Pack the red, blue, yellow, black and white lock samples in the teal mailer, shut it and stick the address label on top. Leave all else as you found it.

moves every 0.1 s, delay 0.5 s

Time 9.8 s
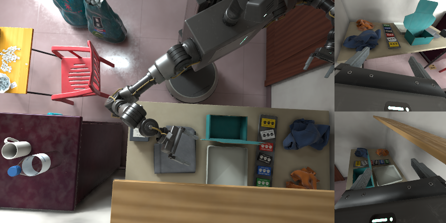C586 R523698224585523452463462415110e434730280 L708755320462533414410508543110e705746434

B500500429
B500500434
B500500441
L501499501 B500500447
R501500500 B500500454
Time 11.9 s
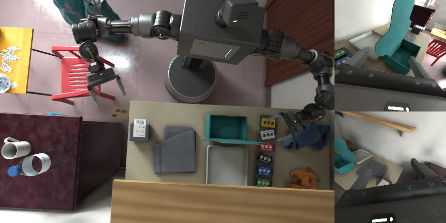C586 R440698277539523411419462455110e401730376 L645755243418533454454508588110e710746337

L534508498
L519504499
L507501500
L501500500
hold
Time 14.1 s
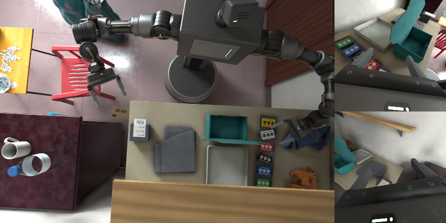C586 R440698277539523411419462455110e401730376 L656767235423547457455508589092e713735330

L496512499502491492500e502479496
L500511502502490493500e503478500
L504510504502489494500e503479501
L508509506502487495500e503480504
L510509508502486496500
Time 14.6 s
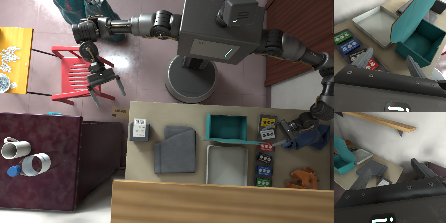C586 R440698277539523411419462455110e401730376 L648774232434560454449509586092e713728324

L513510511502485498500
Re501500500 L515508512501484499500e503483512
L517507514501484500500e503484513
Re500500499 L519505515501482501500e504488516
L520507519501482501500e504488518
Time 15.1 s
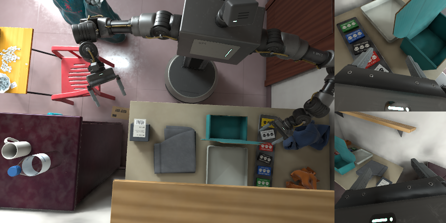C586 R440698277539523411419462455110e401730376 L649778233448567446437512576092e714718324

L518505518501483502500e504492517
L517507519501484503500e503494517
L516505517501484504500e502495515
L515506518501485504500e502496515
L512504516501487504500e502499515
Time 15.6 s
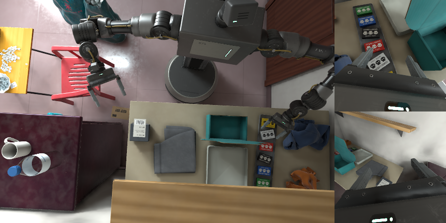C586 R440698277539523411419462455110e401730376 L657782240467569436417511554092e716710330

L511504515500488503500e502500515
L509503513500489503500e501500511
L508503512501491503500e501500510
L505503509501493503500e501502509
L503501506500495502500e500500505
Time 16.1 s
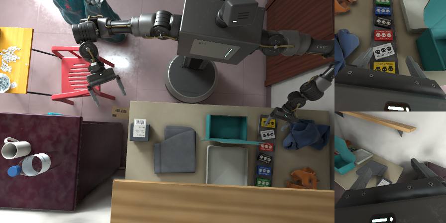C586 R440698277539523411419462455110e401730376 L665785248481569430405506531092e717707338

L502501504e500501501
L501501502500499500500
hold
hold
hold
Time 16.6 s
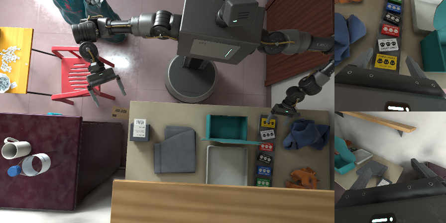C586 R440698277539523411419462455110e401730376 L669786254489568428401500516092e717707343

L500513499
L500528498500499500500
L500541497
L501544496
L501536498
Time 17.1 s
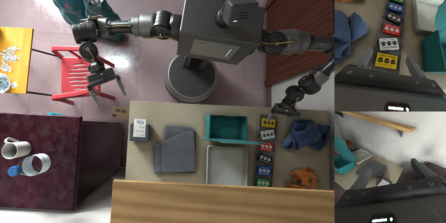C586 R440698277539523411419462455110e401730376 L669786255490568427401500514092e717707344

L500525499
L500511501
L500504501
hold
hold
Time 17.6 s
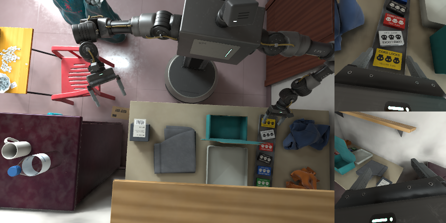C586 R440698277539523411419462455110e401730376 L669800254490568428401500513092e717713336

L500500500500500500490
hold
hold
hold
L500497500
L499485500500502500500
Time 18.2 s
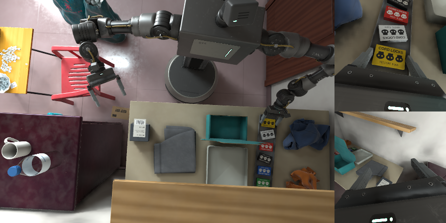C586 R440698277539523411419462455110e401730376 L669806254491568427401500513092e716716332

L498471499500505500500
L492462499500511500500
L484459498500516500500
L477461498500519500500
L471464497501520500500
L466471496501521500500
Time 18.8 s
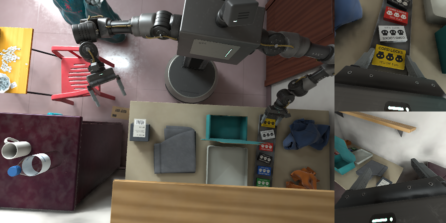C586 R440698277539523411419462455110e401730376 L669805253490568427401500514084e716715333

L461478495500521500500
L457488495500520501500
L453494495500520501500
L452498495500520500500
L452499494500521500500
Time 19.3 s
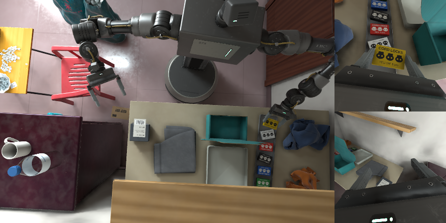C586 R440698277539523411419462455110e401730376 L661786253473568432407500538084e717708341

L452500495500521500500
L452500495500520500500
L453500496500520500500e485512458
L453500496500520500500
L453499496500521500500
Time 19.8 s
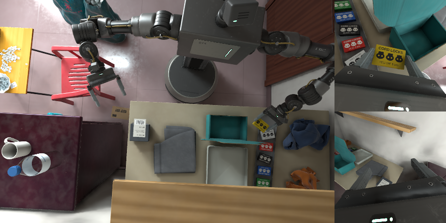C586 R440698277539523411419462455110e401730376 L640780250451568446426500567084e716712330

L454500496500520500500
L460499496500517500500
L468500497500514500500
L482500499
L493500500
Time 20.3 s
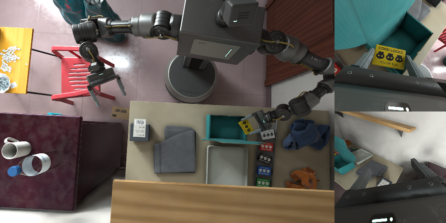C586 R440698277539523411419462455110e401730376 L619780248437568463450500586084e709719310

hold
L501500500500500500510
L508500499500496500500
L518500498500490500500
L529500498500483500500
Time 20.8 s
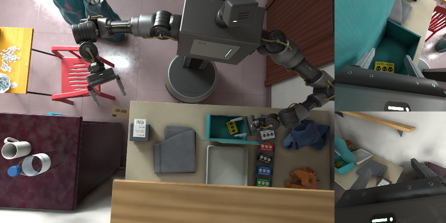C586 R440698277539523411419462455110e401730376 L600780246429568483477500597082e699723294

L535499498500480500500
L538500498500479500500
L538500497500479500500
L538501497500478500500
L538500497500478500500
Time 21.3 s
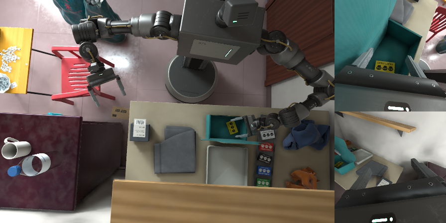C586 R440699277539523411419462455110e401730376 L602780246430569480472500596092e701723296

L539500498500478500500
L539499498500479500500
L540500498500479500500
L539500498499479500500
L539501498499478500500
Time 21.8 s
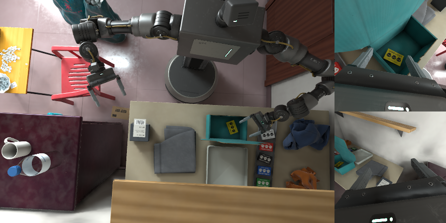C586 R440698277539523411420462455110e401730376 L618780245440569459444500583092e710719311

L539501497500478500500
L538503495500478500500
L536505492500479500500
L532512488500479500500
L527519485500478500500
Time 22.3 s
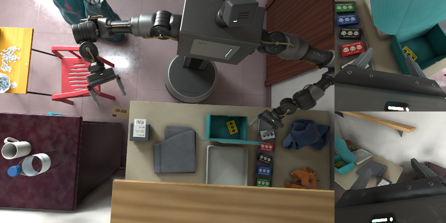C586 R440698277539523411419462455110e401730376 L639780244460568439416500554092e714715324

L522526485500478500500
L520528486500478499500
L518526488500481499500
L515522491500484499500
L509514495500490500500
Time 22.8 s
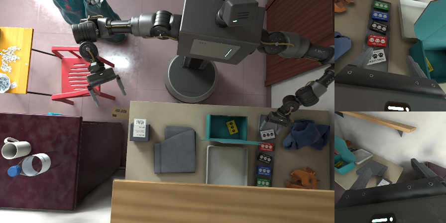C586 R440698277539523411419462455110e401730376 L657782241484568428402500521092e715713329

L503506498500495500500
hold
hold
hold
L500510500
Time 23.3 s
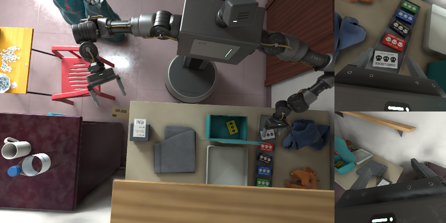C586 R440698277539523411419462455110e401730376 L667794234509568427401500488092e712721318

L501520500500499500500
L501524501e497507494
L501519500500499500496
L499510500
L498506500
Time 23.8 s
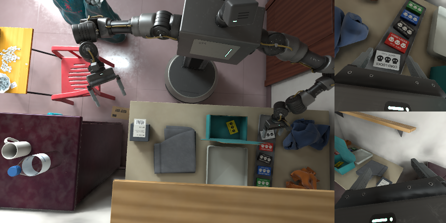C586 R440698277539523411419462455110e401730376 L667796234512568428401500483092e712722317

L499503500
L500505500
hold
hold
hold
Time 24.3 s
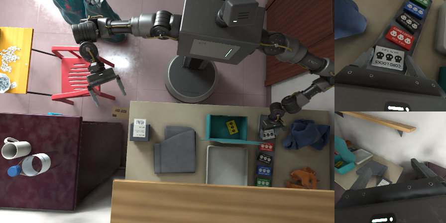C586 R440698277539523411419462455110e401730376 L667805234513568428402500482088e710725315

L500500501500500500492
hold
hold
hold
L500498500500501500500
L499487500500503500500
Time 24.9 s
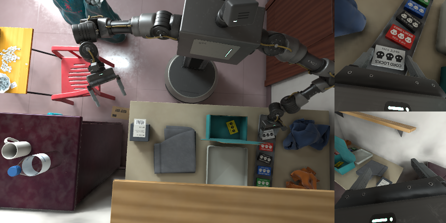C586 R440698277539523411419462455110e401730376 L667806234513568428402500482088e710726314

L498473500500505500500
L495465502500511500500
L491465505500516500500
L486467509500520500500
L482469512500521501500
L479470515500521501500
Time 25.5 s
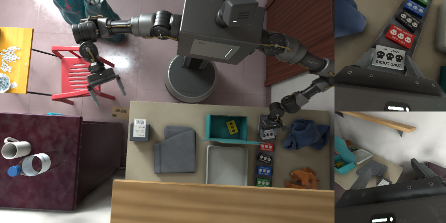C586 R440698277539523411419462455110e401730376 L667805234512568428401500484084e710725315

L477474516500521500500
L472481515500521500500
L467489512500521500500
L463495508500521501500
L461498504500521500500
